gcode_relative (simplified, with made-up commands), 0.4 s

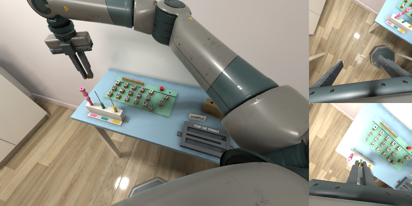R 627 96 262, -1 -1 -100, -19 -98 1, 14. L 424 459 389, 0 0 -100, 0 -100 0, 128. Base. Camera 126 -22 633, 56 -21 -80, -35 -94 0

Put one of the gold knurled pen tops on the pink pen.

T1 G91 G1 X-1.8 Y28.7 Z-9.2 A-0.4 B0.1 C1.4 S9.6
T2 G91 G1 X-0.3 Y-0.2 Z0.2
